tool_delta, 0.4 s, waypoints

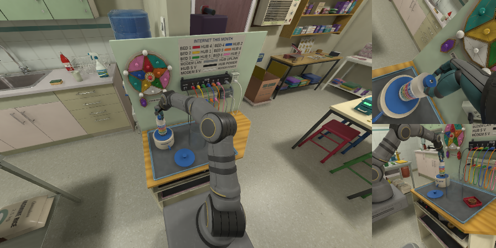R -162 509 591, -2 100 1, -65 -2 76, 17, tips 12 20 104, 13 61 105, 5 36 62. Base. Head -18 44. Camera 766, 0 69 72, 100 0 0

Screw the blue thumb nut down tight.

R504501497497496619484t501507499i500492499m500500497 B500500500 E501500
